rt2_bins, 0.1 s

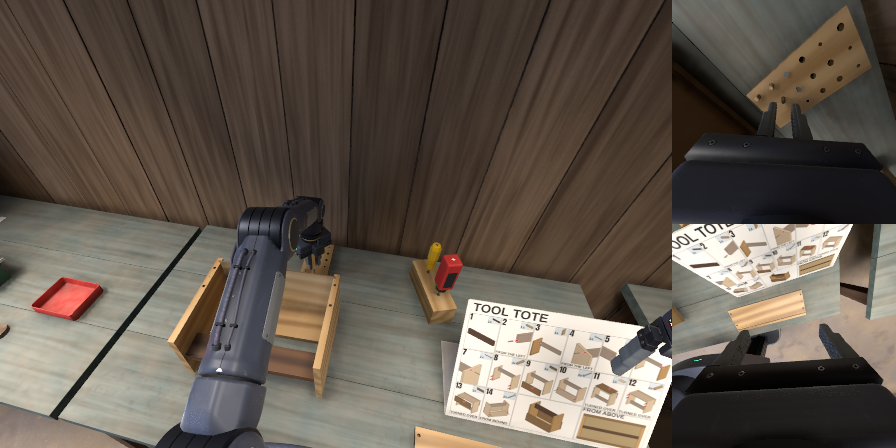R 390 -321 396, -1 0 -100, -1 -100 0, 100. L 637 354 77, 0 0 -100, 85 -52 0, 20. Base. Head 23 42. Camera 50 32 850, 68 29 -67, 38 -92 0

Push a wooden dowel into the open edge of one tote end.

0 128 128 128 128 128 128 24 128 128 128 128 128 128 208 128 128 128 128 128
